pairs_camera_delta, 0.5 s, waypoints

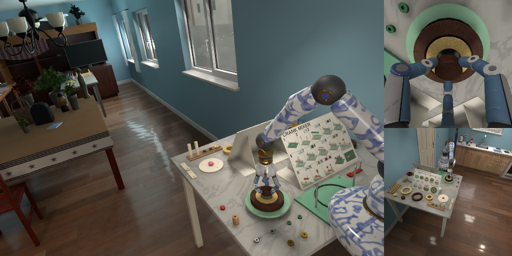R 340 277 1147, 15 90 42, -67 -22 71, 41, tips 0 -28 146, 25 14 146, -25 14 145. Base. Camera 876, -16 -90 -41

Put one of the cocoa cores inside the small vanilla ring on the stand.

position x=+3 y=+21 z=+7 grip=-15 thumb thumb_x=+0 thumb_y=+8 thumb_z=-3 index index_x=-8 index_y=-6 index_z=-3 middle middle_x=+8 middle_y=-6 middle_z=-2 | base forward=+0 left=+0 turn_left=+0.0
